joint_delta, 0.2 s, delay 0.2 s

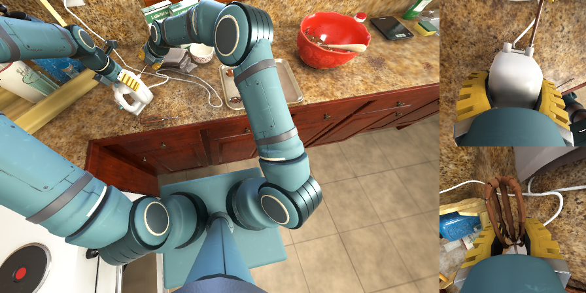R joints -21 59 6 68 1 22 46, 709 178 126, 42 56 -71, -32 -64 -70, 28. L joints 12 28 5 96 -17 43 -34, 597 271 122, 21 -15 -97, -57 -82 0, 66. Torso joints 113. Camera 67 -11 575, 38 -7 -92, -19 -98 0

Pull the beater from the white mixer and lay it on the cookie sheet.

R510509504474499518491478 L501503500502499496498490
